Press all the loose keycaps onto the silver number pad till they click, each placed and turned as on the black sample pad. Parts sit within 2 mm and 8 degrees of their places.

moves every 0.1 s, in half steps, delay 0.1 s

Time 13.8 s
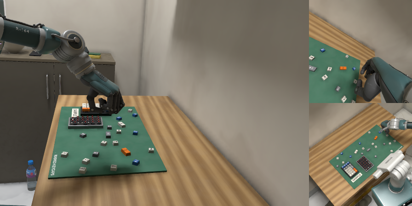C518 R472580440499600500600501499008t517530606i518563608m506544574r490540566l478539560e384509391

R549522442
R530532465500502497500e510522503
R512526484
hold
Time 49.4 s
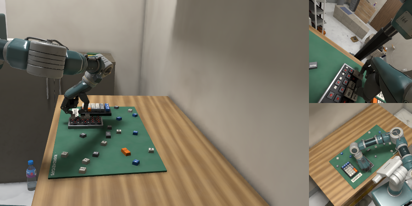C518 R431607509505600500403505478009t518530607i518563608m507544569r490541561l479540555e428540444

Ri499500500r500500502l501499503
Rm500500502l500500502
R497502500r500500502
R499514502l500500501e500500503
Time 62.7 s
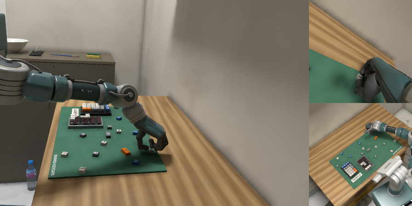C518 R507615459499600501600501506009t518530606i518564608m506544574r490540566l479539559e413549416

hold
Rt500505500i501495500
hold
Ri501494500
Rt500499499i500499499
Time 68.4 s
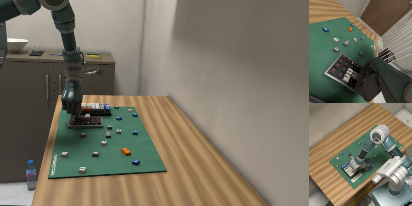C518 R433609505500600500521500402005t518532607i518560608m506545565r490542558l478541552e418493485

R499490502t500497500i500504500m500500501r500500501l500499501e502500491
R498484503t500499500m500499505r500499504l501498503e501500486
R492488514504500501500t500500499m500499507l500499503
R486494527513500503500m500499507r500500504l501498503
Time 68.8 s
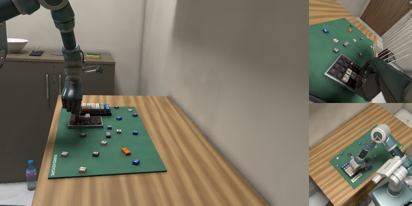C518 R433607505500600500521500402009t518530607i518563608m506544568r490541560l479540554e418492484

R488498528513500503500r500501503l501498503e498494496
Rm500500502r500500502l501499503e498494503
R496498505m500500501r500500502
Rm500500501
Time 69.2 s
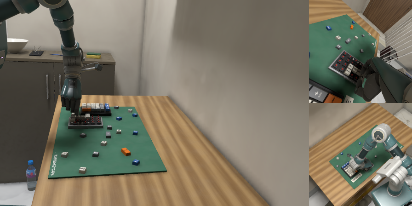C518 R431606510499600507521507402009t518530606i518564608m506543573r490541564l479538558e417491483

Rr500500501l500500501
R499510502r500499501e500504510
R499524502e497506523
R499524502r500499501l500501501e497506523
R498514503e499504514
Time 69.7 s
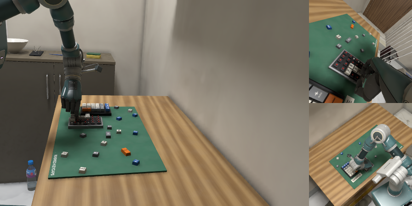C518 R431608510499600507521507402009t518530606i518564608m506543574r490541565l479538559e417492486

Ri499501502e503506502
Ri499502503
Rt500499500i498504504
R496500505t499493501i497511504
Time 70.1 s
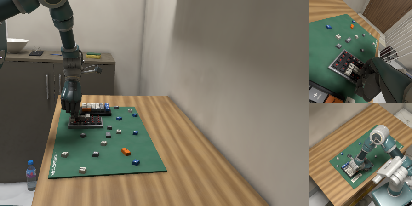C518 R431609509499600506521506402008t518530606i518562605m506543574r490540566l478539560e416492487

R496486505t499491500i497515504e508500473
R503478492502498501500i497516503e515502453
R516474480503496500500i499507500e514502440
R537480460500492500500i500498499e521512422
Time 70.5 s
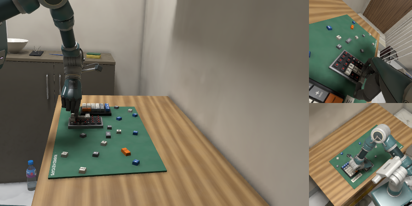C518 R431607510499600507521507403021t517523607i516574609m506543574r490540566l478539560e417492482

R557490441498488499500e528532397
R573498425497488498500i501496499e526546383
R577500419497486498500e519554380
R577498419497484498500e508556384
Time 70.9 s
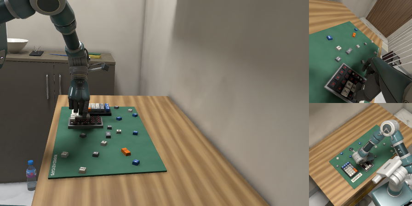C518 R443604498498600506529507404023t517521606i516574608m506543574r490540566l478539560e422497462

R577500419497484498500e500560390
R576500420495486496500e493564400
R579498420495486496500e487564408
R579498420497486498500e482564417
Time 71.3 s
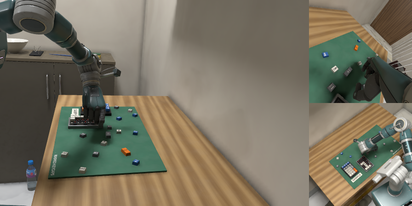C518 R459604480498600504539504408023t517521606i517573608m506543574r490540566l478539560e422509438

R577500419497484498500e479548433
R575504422495484496500
R572506429497486495500
R556520445498488496500
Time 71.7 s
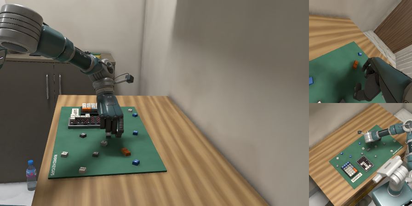C518 R476605462499600502549502413023t517521606i517573608m506543574r490540566l478539560e418519424

R539536464498492499500e498544486
R521538483e502542494
R507530495
R499518504
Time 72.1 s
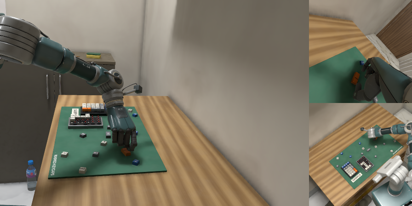C518 R486611452499600501554501416023t517521606i517573608m506543574r490540566l478539560e418526421

R498514506
R499510504
hold
hold
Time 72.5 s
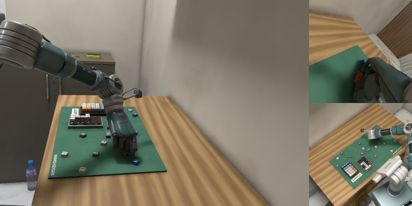C518 R486615453500600500554501416023t517521606i517573608m506543574r490540566l478539560e418528422

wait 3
R497496500
hold
R499498502
hold
R498500503500498500500
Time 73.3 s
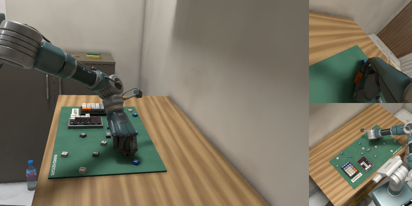C518 R486615453500600501554501416023t517521606i517573608m506543574r490540566l478539560e418528422

Rt500501500i500497500
R497498500t500503500i500495500
Ri500495500
Rt501504500i501495500
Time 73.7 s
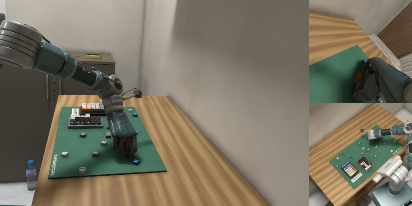C518 R486615453500600501555501417019t517522606i517570608m506543574r490540566l478539560e418528422

Rt500499500i500499500
Rt500501499i500497498m500500499r500500499l500500499
R499496502t500503499i501496498m500500497r500500497l501500497
R499486502
R498476503500498500500t500504499i501496499m500500497r500500497
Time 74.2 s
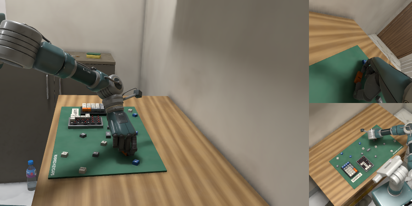C518 R486614453500600501555501417019t517523607i517569608m506543572r490540564l479539558e418528422

R491472508500486500500m500500497r500500497l500500498
R484476513498468499500m500500497l500500498
R473482522498442499500m500500497r500500497l500500498e470478461
R465492528500420500500i500495498m500500497l501501498e456496442
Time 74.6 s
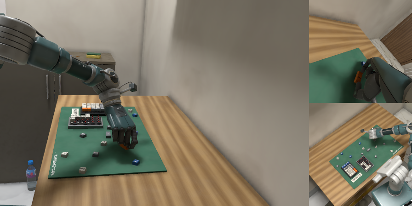C518 R484609455500600500568500427018t517523607i517569608m506543569r490540561l479539555e416525419

R460494532500410500500e449510436
R458494533498406499500m500501498r500501498l500501498
R457494535497404500500
R460494535499406502500e452510454
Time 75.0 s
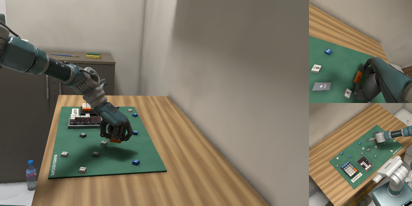C518 R476608461500600499599500485018t517523607i517569608m506544566r490540559l479540553e406525406

R461496533500408500500m500500499r500502499l500501499e459508462
R462494531500412500500e473490479
R465494528500422500500
R472496526502434501500
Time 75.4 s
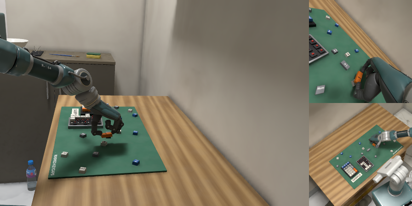C518 R467607468500600498588501548019t517523607i517569608m506544565r490542557l478541552e398524399

R474496523502438501500e497508498
R473496524500436500500e493540489
R470496525500434500500e493566487
R467496525499430502500e502564497
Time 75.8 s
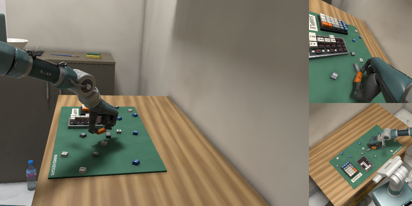C518 R462606473500600499556501583019t517523607i517569608m506544564r490542557l478542552e397526398

R463498527499420502500e516548512
R461496533499410502500e530530524
R459494536499406502500e541518535
R457494538499404502500e550518547
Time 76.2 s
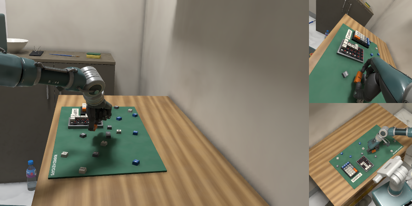C518 R454606479500600498500502600019t517523607i517569608m506544564r490542557l478542552e399536400

R459494536499404502500e553510552
R457496535499404502500e554504558
R458496533499404502500e555508566
R460492535499404502500e552498569
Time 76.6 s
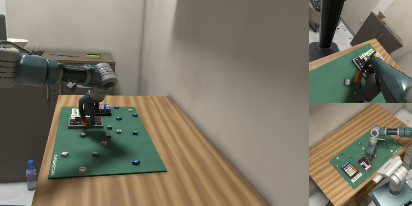C518 R446604486501600499435501576019t517523607i517569608m506544564r490542557l478542552e410538410

R459498536498404503500e552500577
R459500536497406500500e546496574
R461500533497410500500e538488571
R462500529497416500500e532488566
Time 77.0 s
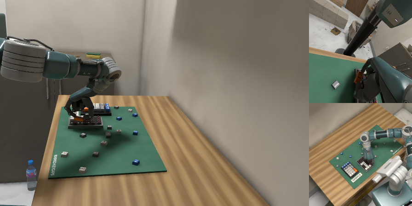C518 R437604493500600499401500516019t517523607i517569608m506544564r490542557l478542552e420538425

R473504522499438502500e521498550
R483510515499462502500e514502534
R492508507499484502500
hold
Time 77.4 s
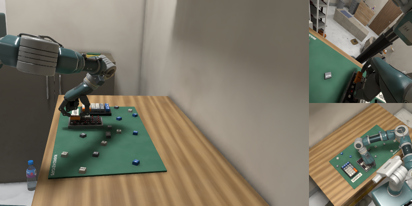C518 R433606497500600499403499476019t517523607i517569608m506544564r490542557l478542552e425537436

hold
hold
R498506503
R498512503
R499514502
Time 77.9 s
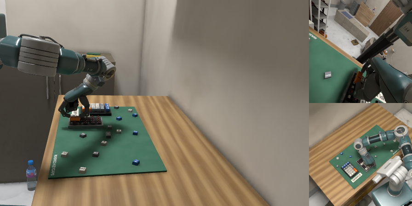C518 R432606497499600499403499476019t517523607i517569608m506544564r490542557l478542552e425537437

R499512502
R499508502
hold
hold
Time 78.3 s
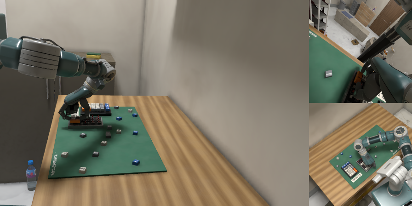C518 R433609497499600499403499476019t517523607i517569608m506544564r490542557l478542552e426539437

hold
Rt500502499i501498499
R499500502t499500500i500499500
R499498502t500499500i500501500
R499494502t500498500i500502500
R500488503t500497500i500503500
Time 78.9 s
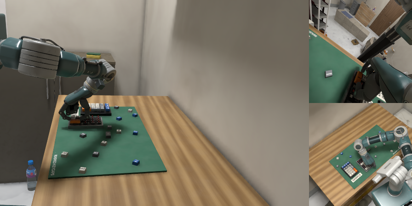C518 R433609497499600499403499476019t517523607i517569608m506544564r490542557l478542552e426539437

R505486504500500497500t500498500i500503500m500499504r500499504l500500502
R523490510502500491500m500500506l501498505
R539496515504500485500m500499507l500499503
R530498514502500488500m500500506r500500502
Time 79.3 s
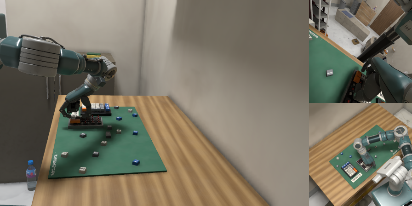C518 R435606498502600499403502476023t517520607i517572608m506543568r490542560l478541554e426537437

Rr500500502l500499503
R499500502l501498503
R497500500501500498500r499500502
Rr499500502l500500502
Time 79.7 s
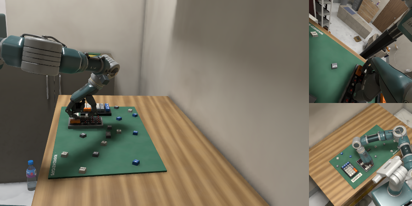C518 R439606499507600500403507476023t517520607i517573608m506543574r490541563l479539558e426537439

hold
R499502502
R499514502r500499501
R499524502
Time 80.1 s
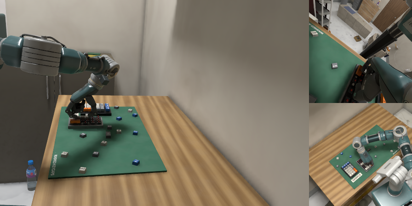C518 R440607499507600501403507476023t517520607i517573608m506543574r490541565l478539559e426537438

R497520500e502506507
R499512502i499501501r500500501
hold
hold
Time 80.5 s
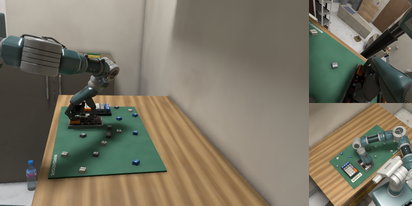C518 R439609499507600500403507476022t517520607i517572606m506543574r490540566l478539560e426538439

R499496502t500503500i499499503
R502484501t500506499i500493502
R513474493500500500500i500496501
R529472482499502502500i501494500
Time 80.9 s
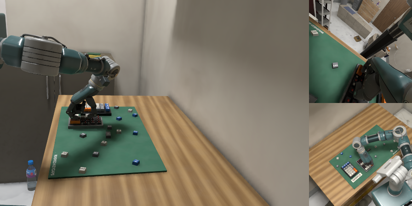C518 R440607499507600500403507476017t517524606i517569608m506543574r490541566l478539560e426537439

R557482466499502504500i501496500
R583494453498502506500t501501500e506500518
R592504448498504506500t501502501e509506527
R587512452498504506500t501503501e512510540
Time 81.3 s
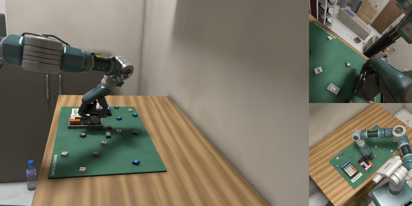C518 R454604491503600500403503478012t517527606i518564608m506543574r490541566l478539560e427536440

R564528464t500501500i500498499r500500499
R540542478499500502500t500503498i500496498m500500497r500500497l501500497
R517538491t500500499i500499500m500500501r501500500l501500500
R503524500t500501500i500501501m500500501r500500501
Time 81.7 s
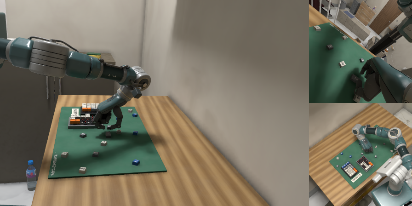C518 R466610484500600499402499479009t518529606i518562607m506543573r490541565l478539559e428540447

R499516502
R496514502
R498508503
hold
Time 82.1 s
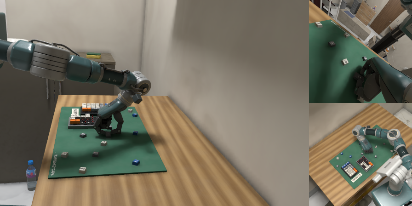C518 R467614484500600499402500479008t518530606i518563608m506543574r490541566l479539560e428542448

hold
R497498500
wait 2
Rt500505500i500495500
hold
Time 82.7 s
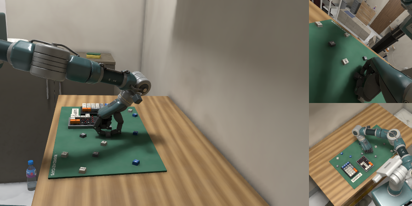C518 R467614484500600499402500479008t518530606i518563608m506543574r490541566l479539560e428543449

Ri500495500
Rt500499500i500499499
Rt500501498i501496497m500500499r500500499l500500499
Rt500502498m500500497r500500497l500500497
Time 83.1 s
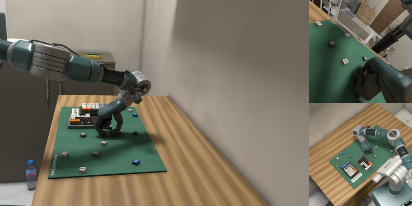C518 R467614484500600499402500479004t517533607i518560609m506543574r490541566l479539560e428543449

R498494503t501504498i501496498
R496482502t500504498m500500497r500500497
R492472504500508500500m500500497r500500497l501501498
R487472507500520500500m500500497l501501498
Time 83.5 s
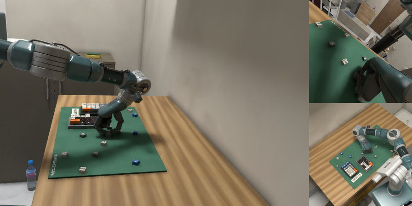C518 R467613484500600499402500479004t518532606i518560608m506543571r490540563l479539557e428542448

R476476514500540500500m500500497r500500497l501501498
R463482524500566500500m500500497l500500498e485496448
R454486530500584500500e478496429
R450486531500590500500m500501498r500501498l500501498e471496421
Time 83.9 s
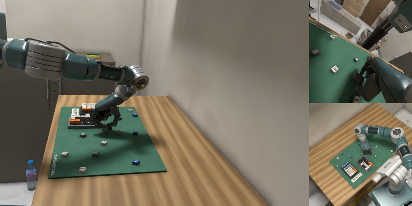C518 R462608487500600499400500508004t518533606i518560608m506544567r490540560l479540554e427540441

R448484533502594501500e462496413
R449484536502594501500e454496413
R450488534502592501500e454492420
R452492531503588500500e452486426
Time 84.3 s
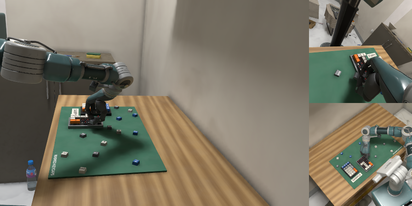C518 R453606492499600498421500562005t518533606i518560608m506544565r490541558l479541552e419539423

R459500526503572500500
R472508519502550501500
R484510513502528501500
hold
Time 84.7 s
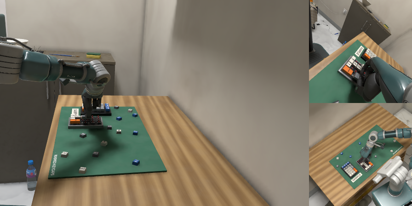C518 R444605498498600499467500595005t518533606i518560608m506544565r490541558l479541552e411536412

hold
hold
R497506500501502498500
R497512500501504498500
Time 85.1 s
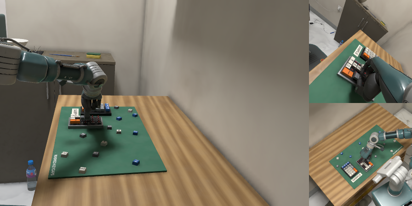C518 R443606499498600500475499597005t518533606i518560608m506544565r490541558l479541552e411537411

R497516500
R497514500
R498508503
R498502503
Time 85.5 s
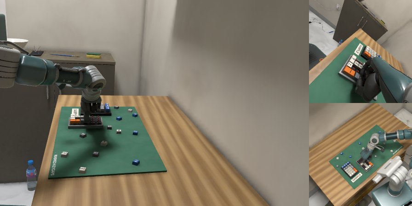C518 R443609499498600501477499597005t518533606i518560608m506544565r490541558l479541552e410538410

hold
hold
hold
hold
R499502502
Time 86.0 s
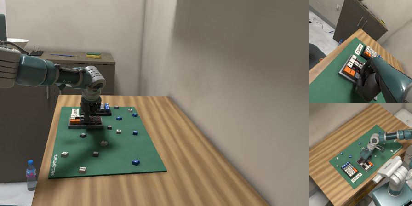C518 R443609499498600501477499597005t518533606i518560608m506544565r490541558l479541552e410538410

hold
hold
Rt500503499i500497499m500500499r500501499
Rt500501500i500499500m500500499r500501500
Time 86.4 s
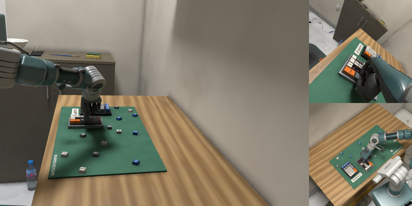C518 R443609499498600501477499597005t518533606i518560608m506544565r490541558l479541552e410538410

Rt500499500i500501500m500500501r500499500
R499496502t500498500m500500501r500499500
R498490499t500497501i500503500
R500484497497500500500t500499500m500499502r500500502l500499502
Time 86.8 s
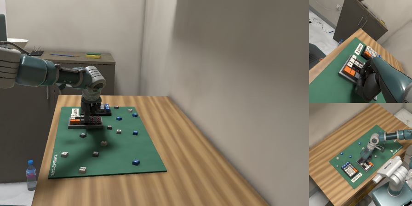C518 R443609499498600501477499597006t517531606i518561608m506544565r490541558l479541552e410538411

R504488485490500497500m500499505r500498503l500499504
R510494475485500496500m500500506r500499506l500499503
R506498479488500498500m500500506
Rl500500502
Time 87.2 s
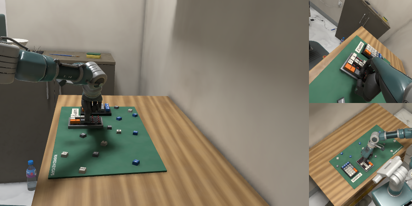C518 R445607495500600494477506597008t517531606i518563608m506544571r490539562l478540556e410536410

Ri499500500r500500502
Rm500500501r500500502
R498502503l500500502
R498514503e502498501
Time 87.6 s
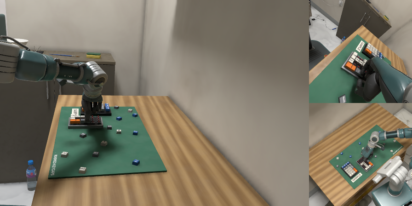C518 R445607494499600493477507597008t517531606i518563608m506543573r490540565l478540557e410535410

R499524502
R499518502
Rl501499501
Ri499503503
